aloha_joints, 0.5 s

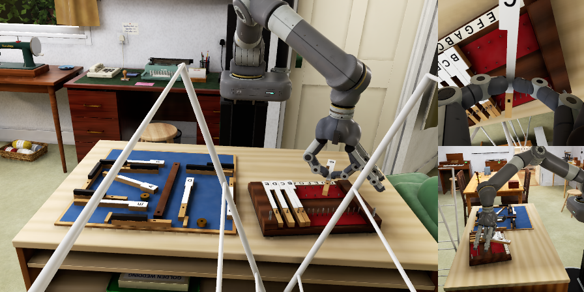R joints 6 56 45 75 -62 76 -48, 691 218 99, 1 0 -100, 35 94 0, 5, tips 0 -16 158, 30 126 156, 0 12 160, -30 126 156. Torso joints 787. Base. Camera 1553 -66 570, -91 -3 -42, -4 100 3
[0.113, 0.976, 0.778, 1.313, -1.078, 1.321, -0.845, 0.03, 0.000, -0.016, 0.158, 0.030, 0.126, 0.156, 0.000, 0.012, 0.160, -0.030, 0.126, 0.156, 0.787, 0.000, 0.000, 0.000]

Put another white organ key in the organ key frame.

[-0.057, 1.134, 0.760, 1.021, -1.150, 1.463, -1.381, 0.00, 0.000, -0.010, 0.155, 0.030, 0.126, 0.156, 0.000, 0.003, 0.156, -0.030, 0.126, 0.156, 0.787, 0.000, 0.000, 0.000]
